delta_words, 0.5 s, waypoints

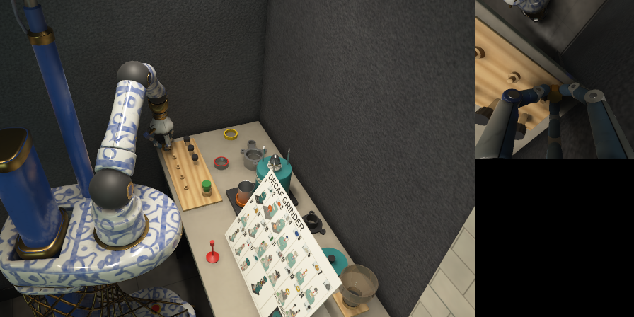R -278 1127 1319, 1 100 0, -51 1 86, 20, tips 0 -18 146, 15 9 146, -16 9 146. Base. Camera 1957, 1 67 74, 100 -2 0

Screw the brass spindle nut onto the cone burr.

R right 26 up 73 near 15 ccw 6 close 15t500512494i484490491m516492491 B500500500
